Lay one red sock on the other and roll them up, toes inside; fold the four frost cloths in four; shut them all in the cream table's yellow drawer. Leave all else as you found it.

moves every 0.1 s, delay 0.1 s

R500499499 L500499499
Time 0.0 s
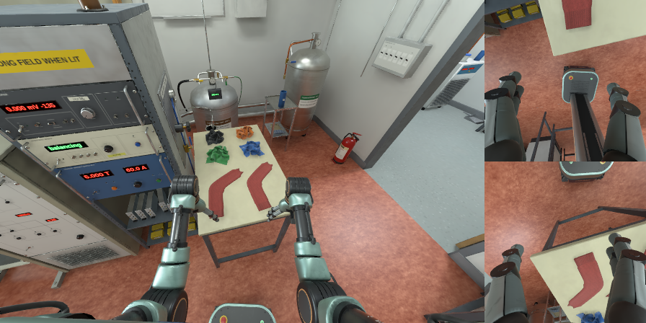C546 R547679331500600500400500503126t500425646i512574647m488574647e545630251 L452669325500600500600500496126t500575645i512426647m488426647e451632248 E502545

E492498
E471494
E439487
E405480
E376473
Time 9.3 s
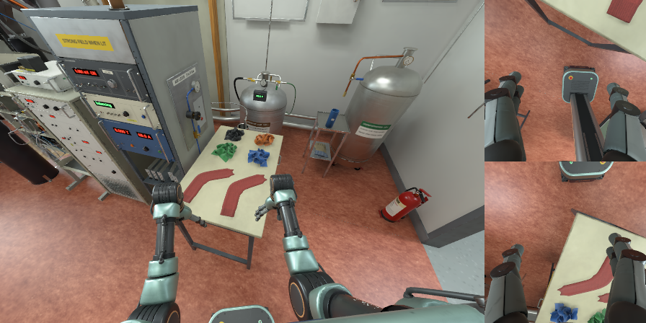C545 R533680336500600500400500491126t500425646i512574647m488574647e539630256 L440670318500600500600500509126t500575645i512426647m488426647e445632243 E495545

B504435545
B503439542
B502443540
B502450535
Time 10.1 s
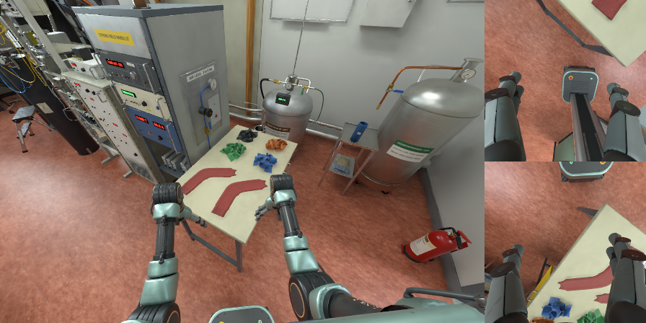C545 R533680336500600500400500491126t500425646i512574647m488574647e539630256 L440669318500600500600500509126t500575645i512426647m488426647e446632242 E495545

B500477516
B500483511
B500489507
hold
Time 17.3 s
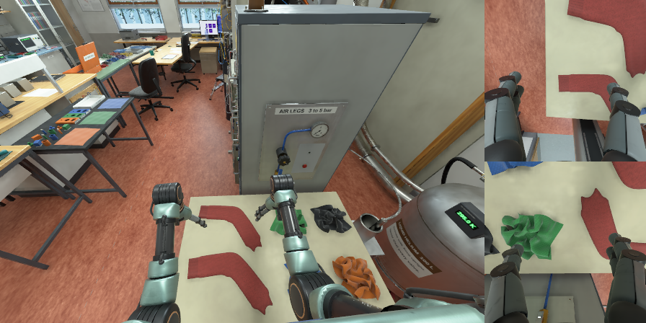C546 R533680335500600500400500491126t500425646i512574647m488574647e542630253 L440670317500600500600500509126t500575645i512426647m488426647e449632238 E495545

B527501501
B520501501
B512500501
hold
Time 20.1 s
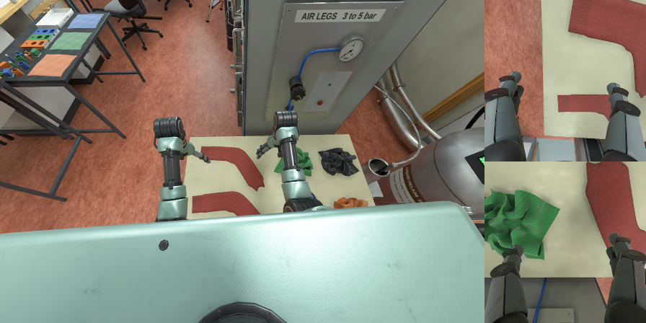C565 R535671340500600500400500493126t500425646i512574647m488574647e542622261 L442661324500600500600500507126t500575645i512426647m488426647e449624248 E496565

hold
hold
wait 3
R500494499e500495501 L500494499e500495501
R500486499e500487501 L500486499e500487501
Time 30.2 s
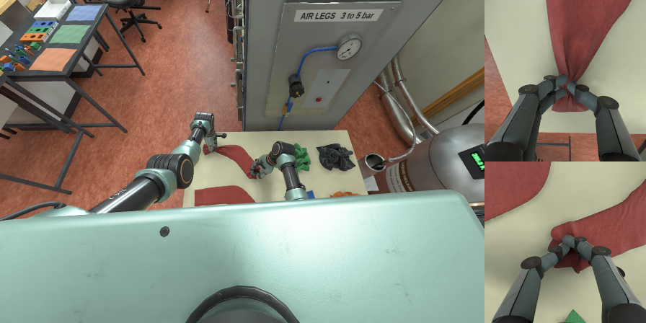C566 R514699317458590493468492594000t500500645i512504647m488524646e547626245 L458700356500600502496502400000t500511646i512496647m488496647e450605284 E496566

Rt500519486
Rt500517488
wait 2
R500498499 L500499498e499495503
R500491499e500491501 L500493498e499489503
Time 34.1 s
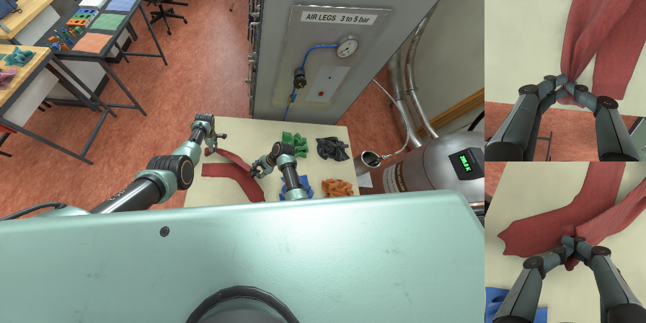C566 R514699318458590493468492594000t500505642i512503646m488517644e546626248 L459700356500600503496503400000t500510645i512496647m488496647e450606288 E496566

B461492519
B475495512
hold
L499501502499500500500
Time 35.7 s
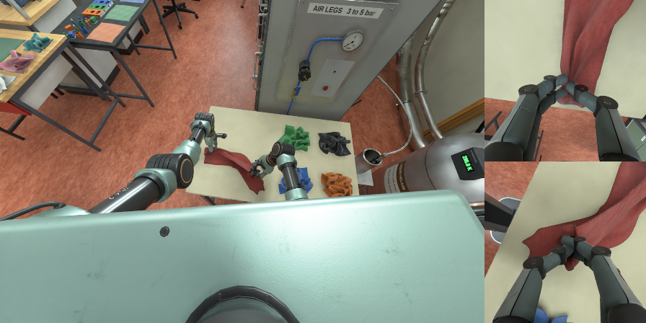C566 R514700317458590493468493594000t500505642i512503646m488517644e547626244 L459700355500600502496502400000t500510645i512496647m488496647e450605283 E496566

hold
hold
hold
hold
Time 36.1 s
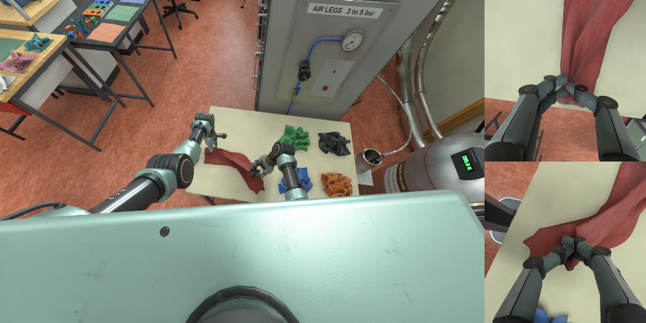C566 R514700317458590493468493594000t500505642i512503646m488517644e547626244 L459700355500600502496502400000t500510645i512496647m488496647e450605283 E496566

hold
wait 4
R500498499e500503500 L500498499e501505498
Re499508499 Le501513494
Re498512498 L500498498e502520491
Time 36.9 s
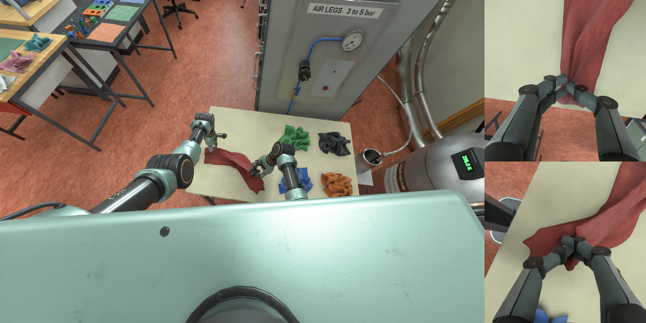C566 R514699317458590493468493594000t500505642i512503646m488517644e547626244 L459700355500600502496502400000t500510645i512496647m488496647e450605283 E496566

Re498516498 Le503523491
Re498518498 Le503525491
Re498519498 Le503525492
Re498519499 Le503523494
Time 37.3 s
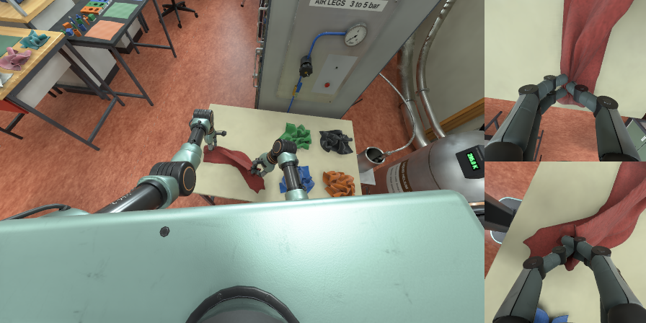C566 R514693317458590493468493594000t500505642i512503646m488517644e546626243 L459693355500600502496502400000t500510645i512496647m488496647e451609279 E496566

Re498517499 Le502520496
R500500499e498514500 L500499498e502516497
Re499510501 L500499499e501510499
Le500505501
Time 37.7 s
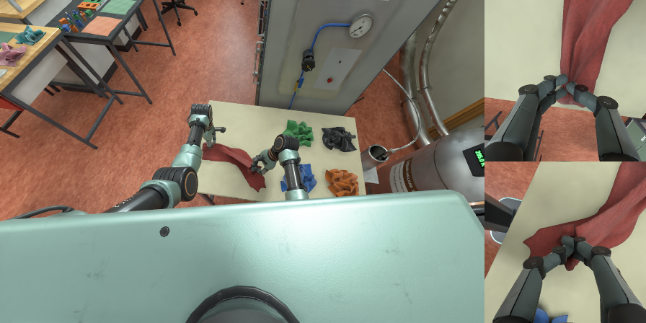C566 R514686317458590493468493594000t500505642i512503646m488517644e545626242 L459686355500600502496502400000t500510645i512496647m488496647e453610276 E496566

hold
hold
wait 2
R501499500 L501499499
R504499503 L505499501500500499500
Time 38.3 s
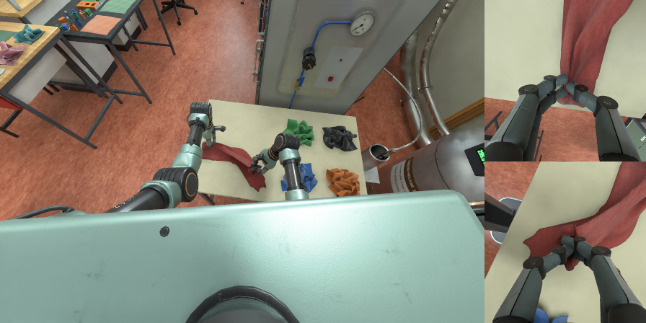C566 R514685317458590493468493594000t500505642i512503646m488517644e545626242 L459685355500600502496502400000t500510645i512496647m488496647e453611276 E496566

R507500507 L511499503
R510501510 L515500505500500498500
R511501512 L517500505500500497500
R511501511 L515501504500500496500
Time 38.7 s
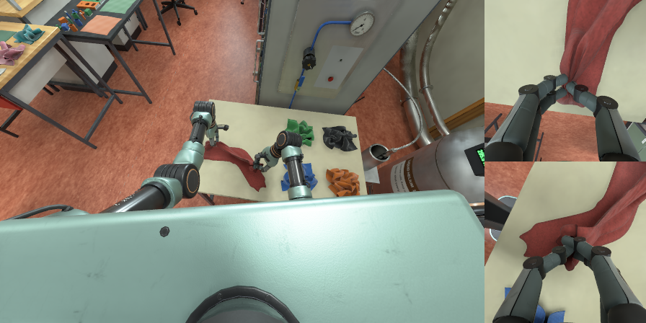C566 R517685320458590493468493594000t500505642i512503646m488517644e548626244 L463685357502600502496502400000t500510645i512496647m488496647e454609278 E496566

R508501508 L513500503500500496500
R505502505 L509501501500500497500
R503503503 L505502500501499497500
R501505500 L502505498
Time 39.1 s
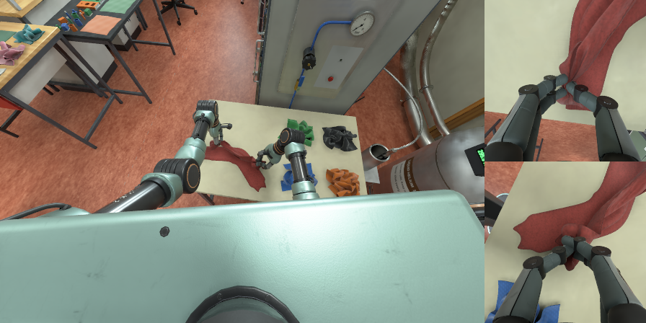C566 R520686323458590492468493594000t500505642i512503646m488517644e551626248 L468686358507600502496502400000t500510645i512496647m488496647e454606280 E496566

R499508498 L499509495500500498500
R497508495 L497509494
R496507493 L494508493
R496506490 L492506491
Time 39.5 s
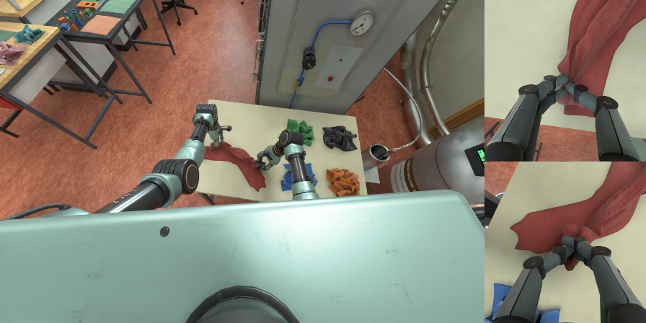C566 R520689323458590492468493594000t500505642i512503646m488517644e551626248 L468690357509600502496502400000t500510645i512496647m488496647e454607280 E496566

R495505488 L491505489
R495504487 L491504488
R495504487 L491504488
R495505488 L492505489
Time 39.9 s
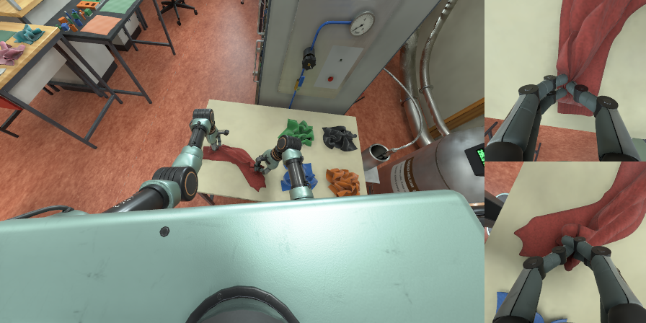C566 R518692318458590493468493594000t500505642i512503646m488517644e550626245 L464692353509600502496502400000t500510645i512496647m488496647e452610276 E496566

R494506489 L492506489
R495507489 L493506490
R495507489 L493507490
R496505491 L495505492
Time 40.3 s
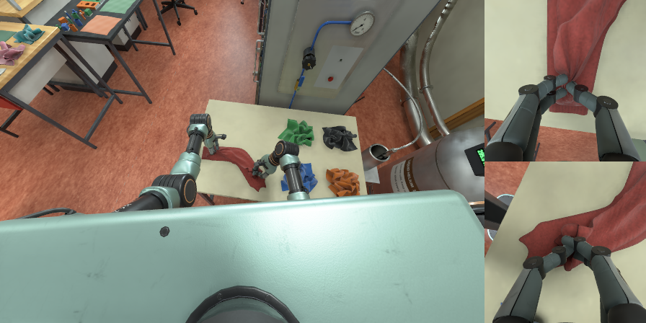C566 R516694314458590493468493594000t500505642i512503646m488517644e548626241 L461695349509600502496502400000t500510645i512496647m488496647e451614272 E496566

R497504493 L497504494
L499501497
hold
hold
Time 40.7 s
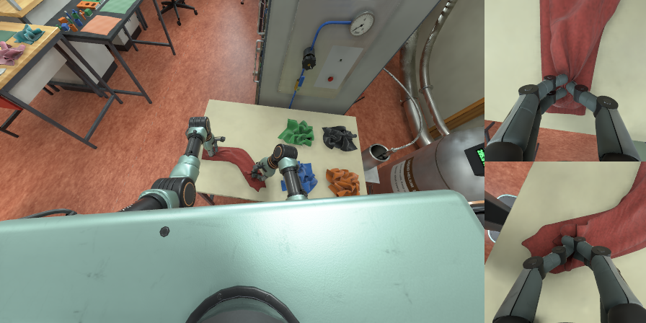C566 R515696312458590493468493594000t500505642i512503646m488517644e547626239 L460696347509600502496502400000t500510645i512496647m488496647e451615270 E496566

hold
R500500498 L499500499500500501500
R500501497 L499501499500500502500
R501502495 L498502500500500502500
R502502495 L498502501500500502500
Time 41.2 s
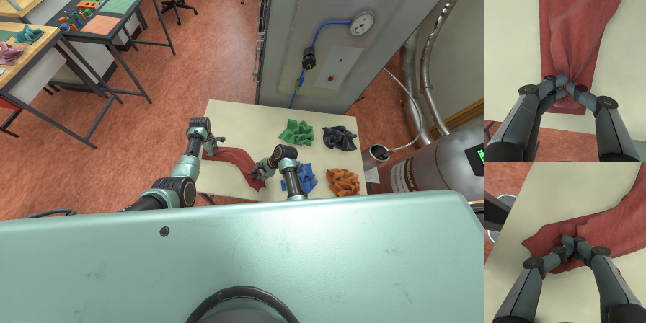C566 R515696312458590493468493594000t500505642i512503646m488517644e547626239 L460697347508600502496502400000t500510645i512496647m488496647e451615270 E496566

R502502496 L498501500500500502500
R501501497 L499501500
R500501497 L499501499
hold
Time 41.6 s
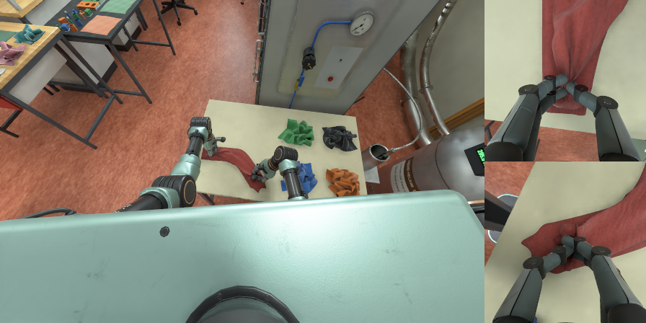C566 R516697311458590493468493594000t500505642i512503646m488517644e547626238 L459698348506600502496502400000t500510645i512496647m488496647e451614271 E496566

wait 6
Rt500516489m500489496 Lt500476487m500519490
Rt500507494i500490494m500494498 Lt500484491i500510493m500510493
Rt500483502i500511500m500506501 Lt500506498i500489499m500489499
Rt500464503i500523500m500516502 Lt500524500i500474500m500474500
R500499499t500465503i500530501m500519502 Lt500527502i500468501m500468501
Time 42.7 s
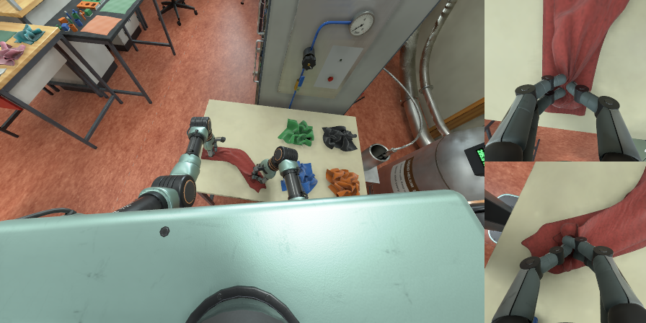C566 R516697310458590493468493594000t500499642i512505645m488519645e547626237 L459698348506600502496502400004t500512644i512491645m488492646e451614271 E496566

R500499499t500474502i500525501m500518502 Lt500528501
Rt500487500m500513501 L500499499t500520499i500487500m500487500
Ri500507500m500509500 Lt500514499
Rm500505500 Li500499500
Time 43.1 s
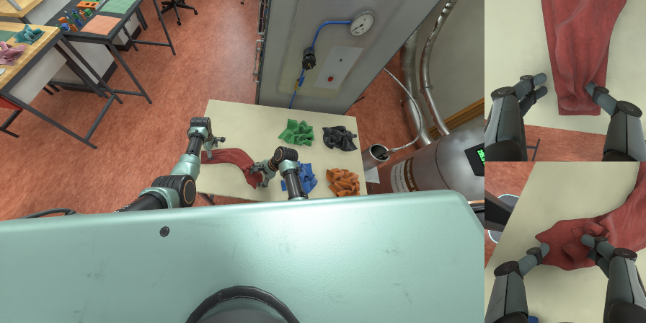C566 R516697310458590493468493594053t500465646i512533646m488539647e547626237 L459698348506600502496502400063t500543645i512463647m488464647e451614271 E496566

Rm500502500 Lt500502500
Rm500499500 Lt500499500
Rm500498500 Lt500497500
Rm500496500 Lt500495501
Rm500496500 Lt500494501
Rm500495500 Lt500494501
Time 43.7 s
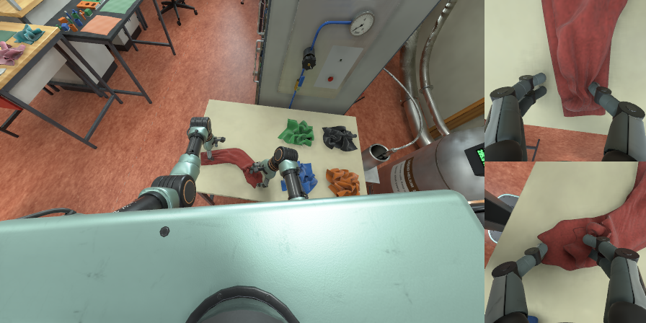C566 R516697310458590493468493594056t500464645i512535646m488540647e547626237 L459698348506600502496502400064t500544645i512463647m488463647e451614271 E496566

Lt500495500
Rm500496500 Lt500496500
Rm500496500 Lt500497500
R500499498 Lt500497500
hold
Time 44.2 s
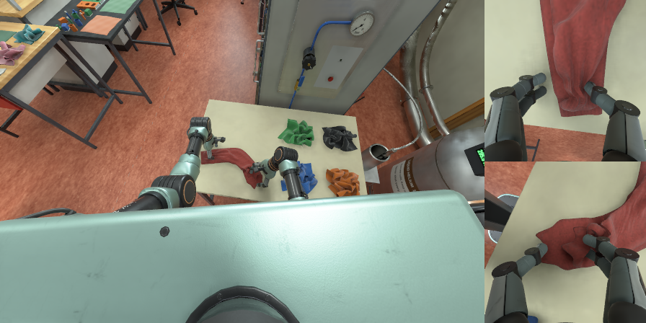C566 R516697310458590493468493594055t500464645i512535646m488536647e547626237 L459698348506600501496502400058t500538645i512463647m488463647e451614271 E496566

R501500498
R501500498i500501500
Rm500498499
R500499498 Lt500501500
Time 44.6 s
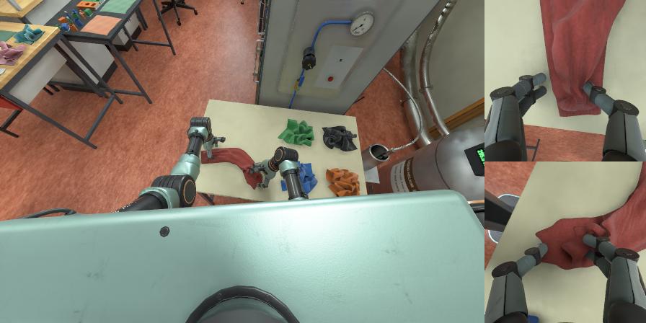C566 R516697310458590493468493594054t500464645i512535646m488535647e547626237 L459698348506600501496502400057t500537645i512463647m488463647e451614271 E496566

hold
R500499498
Ri500502500
hold
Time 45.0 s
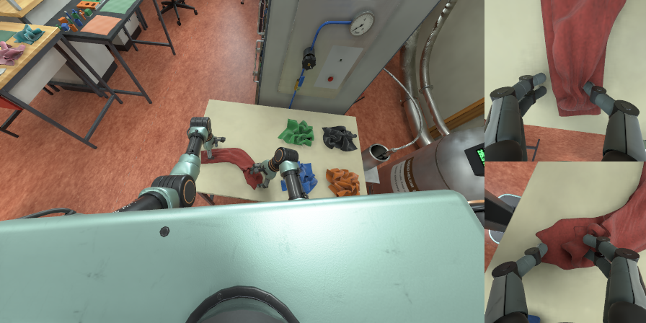C566 R516697309458590493468493594054t500464645i512535646m488534646e547626236 L459698348506600502496502400057t500537645i512463647m488463647e451614271 E496566

Rm500500501 Lt500501500
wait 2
Ri500500501
R501499497 Lt500501500
R503500491i500499500m500501500
R505498484 L500497499
R506493479 L499491499
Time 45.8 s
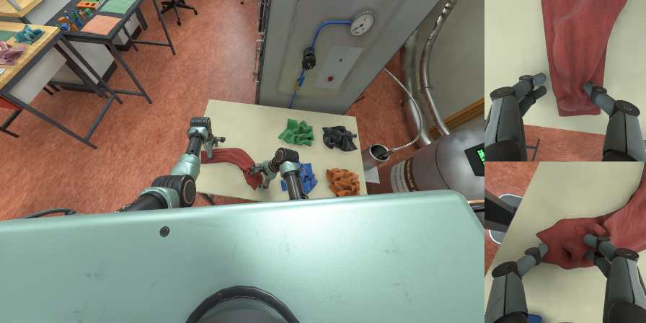C566 R517697308458590493468493594054t500464645i512536647m488535647e548626235 L459698348506600501496502400058t500538645i512463647m488463647e451614271 E496566

R507487481 L498485499
R509483487 L497481499
R510480494 L495479501
R512479497 L493478502
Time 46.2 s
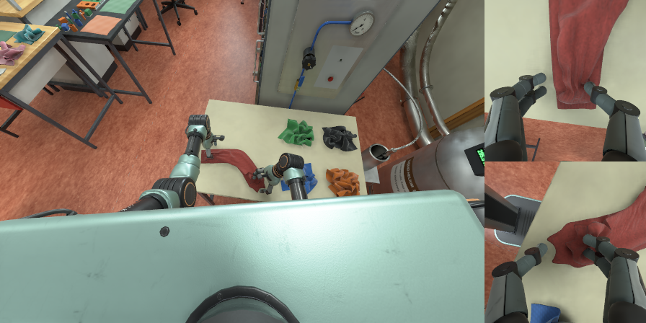C566 R519693301458590493468493595054t500464645i512535647m488536647e549626227 L458693348506600502496502400058t500538645i512463647m488463647e451615270 E496566

R513478498 L491478503
R514478497 L491479503
R516478496 L489478504
R518477496 L487476505
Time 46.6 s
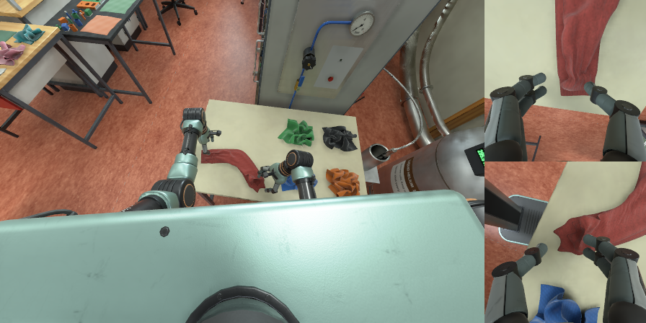C566 R525684300458590493468493594054t500464645i512535647m488536647e554626225 L455685349506600502496502400058t500538645i512463647m488463647e450615269 E496566

R516479497 L487479504
R513483497 L490484504
R509488498 L493489503
hold
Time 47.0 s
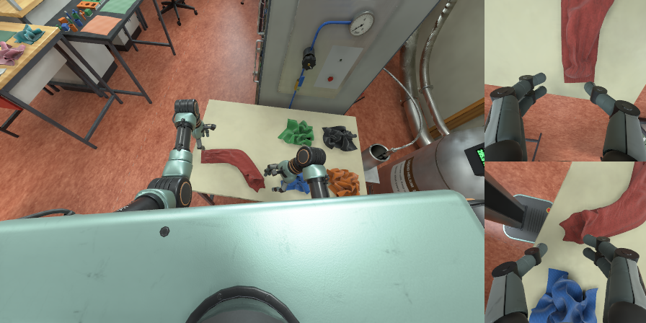C566 R531676299458590493468493594054t500464645i512535647m488536647e562625224 L450677351506600502496502400058t500538645i512463647m488463647e447615270 E496566

R501498499
hold
hold
B500498498
B501491492
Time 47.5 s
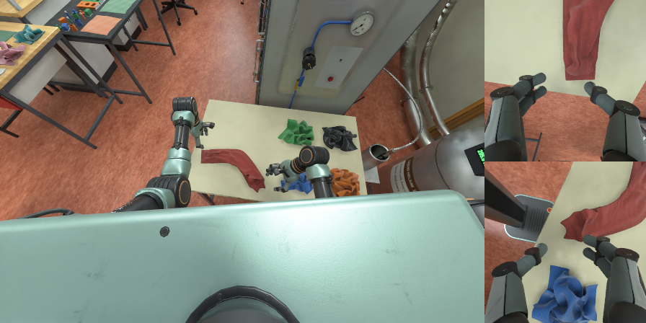C566 R532675299458590493468493594054t500464645i512535647m488536647e564625224 L450675352506600502496502400058t500538645i512463647m488463647e447615271 E496566

L500499499 B503479481
B505465468
B506454458
B507445450
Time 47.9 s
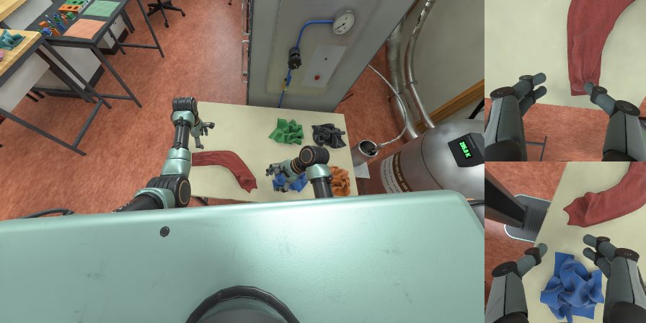C566 R534675299459591493468493594054t500464645i512535647m488536647e565625225 L451676352506600502496502400058t500538645i512463647m488463647e446615270 E496566

B507438444
B508432438
B507433439
B507433438
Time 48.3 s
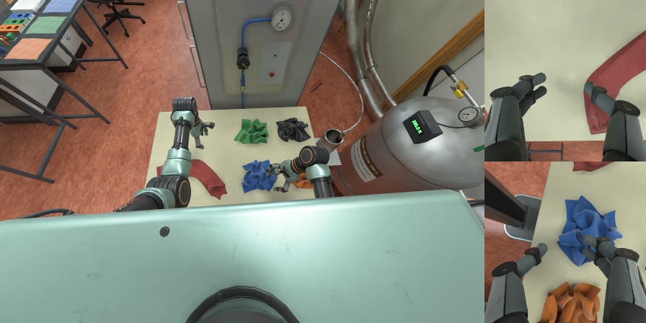C566 R532675299458590492468493594054t500464645i512535647m488536647e561625224 L450675351506600501496502400058t500538645i512463647m488463647e442615268 E496566

B506440443
B506446448
B506454457
B505464467
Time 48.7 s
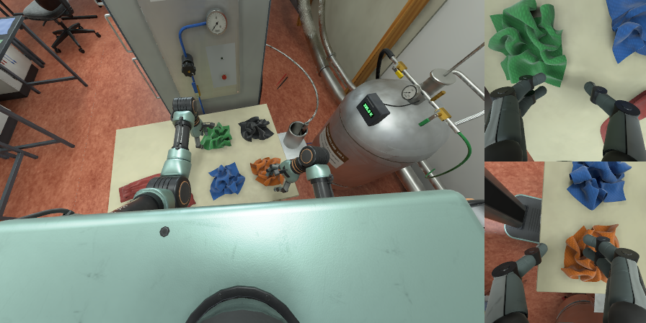C566 R532675299458590492468493594054t500464645i512535647m488536647e561625224 L449675351505600501496502400058t500538645i512463647m488463647e442615269 E496566

B503478479
B501491491
hold
hold
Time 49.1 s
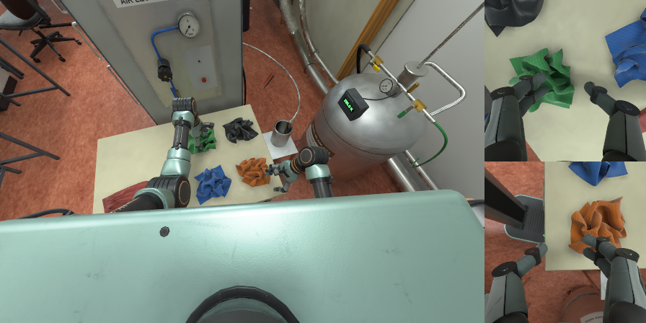C566 R531675299457590492468493594054t500464645i512535647m488536647e562625223 L448675351505600501496502400058t500538645i512463647m488463647e445615270 E496566

hold
hold
hold
hold
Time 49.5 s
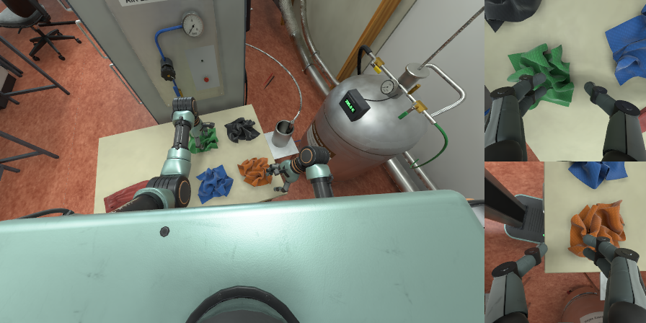C566 R533675299458590493468493594054t500464645i512535647m488536647e565625224 L450675352506600502496502400058t500538645i512463647m488463647e447615271 E496566

hold
hold
hold
hold
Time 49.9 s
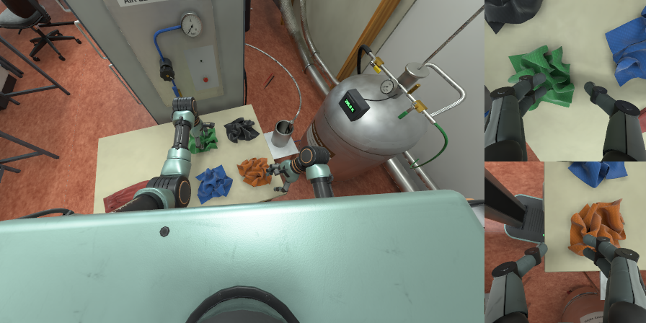C566 R532675299458590493468493594054t500464645i512535647m488536647e565625224 L450675352506600502496502400058t500538645i512463647m488463647e447615271 E496566

L494498492500504500500t500492500i500509500m500509500
L487497485500509501500t500488500i500512500m500512500
L479497477500514501500t500488500i500512500m500512500
L475497472500517501500t500496499i500503499m500503499
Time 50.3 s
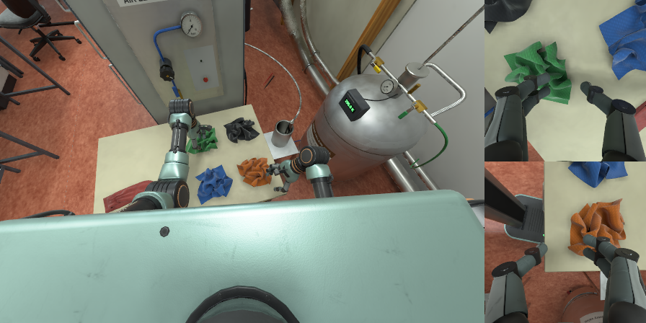C566 R532675299458590493468493594054t500464645i512535647m488536647e564625224 L446675348505600501488502401042t500530646i512471647m488471647e445616268 E496566

L473497470500519501500t500489497i500509498m500509498
L474497471500519501500t500497499i500503499m500503499
L476498471500519501500t500491498i500508498m500508498
L478499472500518501500t500503502i500498501m500499501
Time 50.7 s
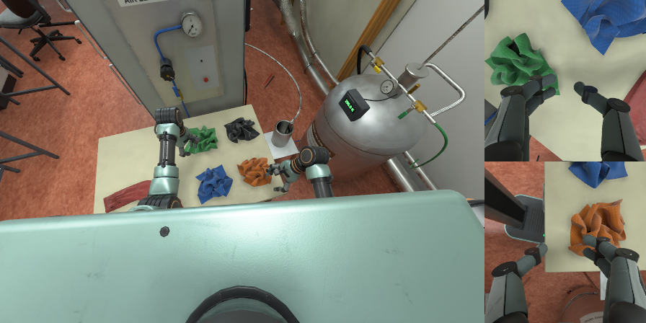C566 R532675299458590493468493594054t500464645i512535647m488536647e565625224 L436674337504600501462502407027t500522644i512478646m488478646e440621258 E496566

L479499472500518501500i500498501m500498501
L480498473500518501500
L482498473500519501500
L483499473500519501500
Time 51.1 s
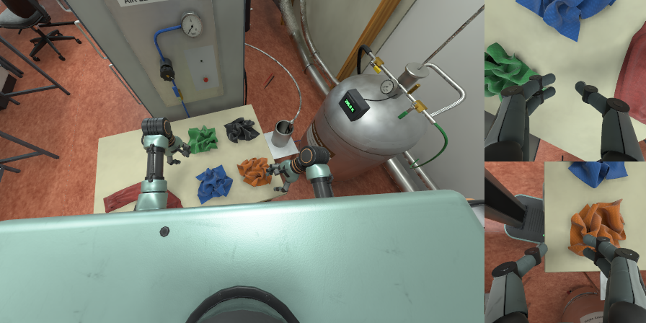C566 R532675299458590493468493594054t500464645i512535647m488536647e565625224 L427674326502600500440502420030t500524646i512477646m488477646e432624248 E496566

L485499474500519501500
L488499475500518501500
L490499475500519502500
L492500477500518502500
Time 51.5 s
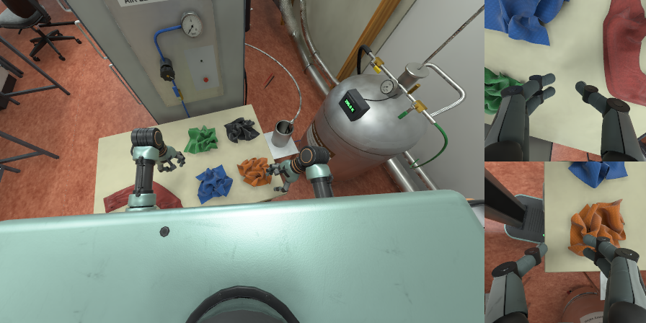C566 R532675299458590493468493594054t500464645i512535647m488536647e565625224 L421673315501600500421501439031t500525646i512477646m488477646e425625237 E496566

L494500477500519501500
L495500477500519500500
L495501477500518501500
L495502476500518501500
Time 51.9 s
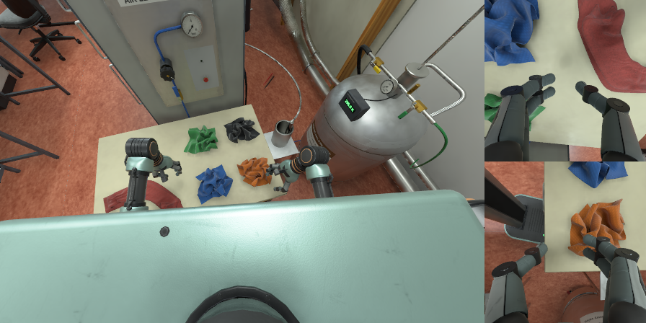C566 R532675299458590493468493594054t500464645i512535647m488536647e565625225 L419674306500600500407500463031t500525646i512477646m488477646e421625228 E496566

L495503476500518501500
L496504477500518501500
L497505477500519501500
L497505477500519501500
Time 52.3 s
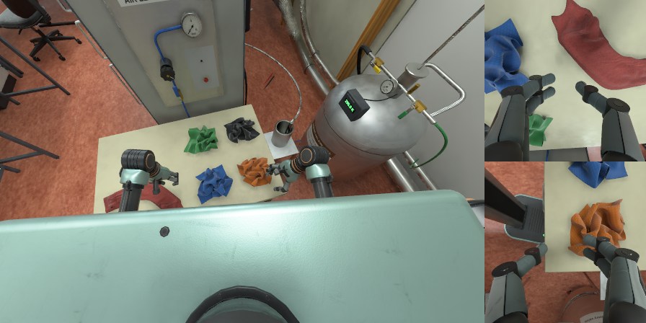C566 R532675299458590493468493594054t500464645i512535647m488536647e565625225 L417676297498600501401498488031t500525646i512477646m488477646e416623218 E496566

L497506478500519501500
L498506478500518501500
L499507477500518501500
L500507477500519501500
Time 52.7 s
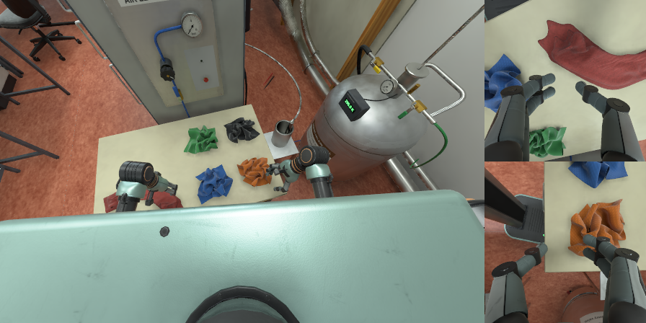C566 R532675300458590493468493594054t500464645i512535647m488536647e565625225 L416678288497600501401497514031t500525646i512477646m488477646e413620209 E496566

L501508478500519501500
L502508479500519501500
L503509479500518501500
L503509480500518501500
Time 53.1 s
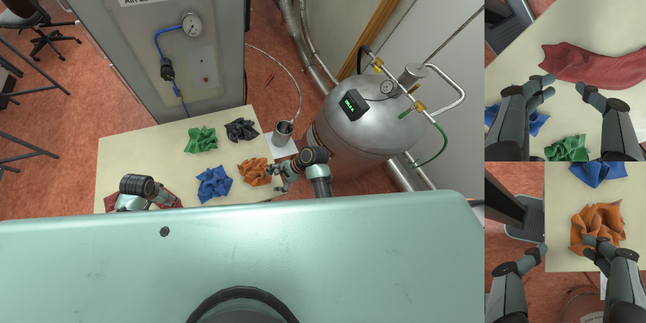C566 R532675300458590493468493594054t500464645i512535647m488536647e565625225 L416682279496600502409496541031t500525646i512477646m488477646e412616200 E496566

L503507484500514501500
L503505489500510501500
L502502494500505500500
hold
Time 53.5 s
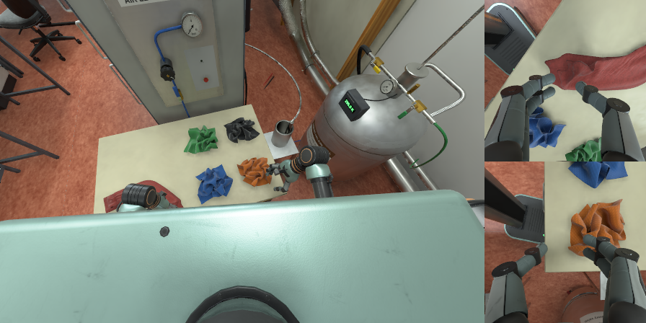C566 R532675300458590493468493594054t500464645i512535647m488536647e565625225 L417685274496600503418495557031t500525646i512477646m488477646e414614194 E496566

hold
hold
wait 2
L501500500
hold
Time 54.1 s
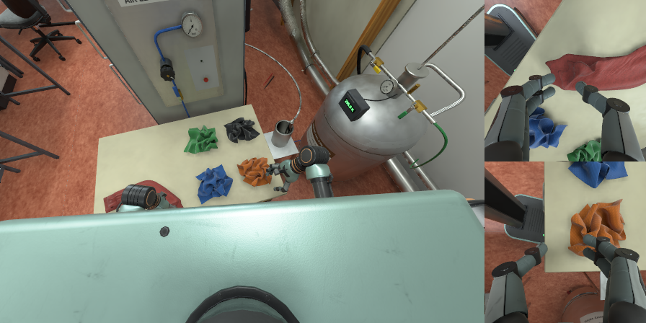C566 R532675300458590493468493594054t500464645i512535647m488536647e565625225 L417685274496600503418495557031t500525646i512477646m488477646e413613193 E496566

hold
hold
L499504500
L499510501
L498516501
